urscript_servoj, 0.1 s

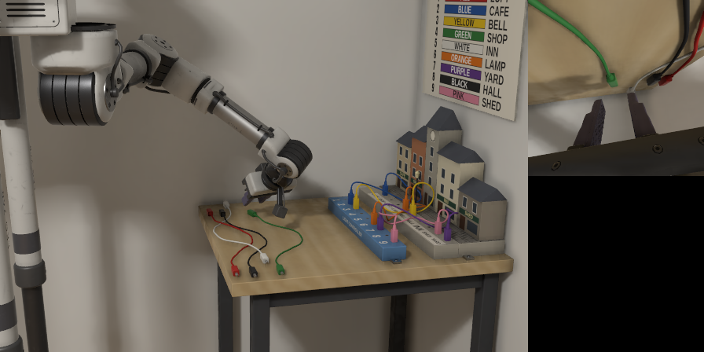R joints -73 96 124 101 -54 -96 36, 601 409 44, -24 76 -60, -95 -31 -1, 32. Torso joints 684. Base. Camera 318 -1146 517, 19 95 -25, 98 -19 0
servoj([-1.2800, 1.6732, 2.1602, 1.7583, -0.9434, -1.6831, 0.6347])
rq_move(181)
set_torso([0.684])
set_base([0.000, 0.000, 0.0000])

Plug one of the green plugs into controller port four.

servoj([-1.2730, 1.6498, 2.1697, 1.7401, -0.9326, -1.6772, 0.6275])
rq_move(212)
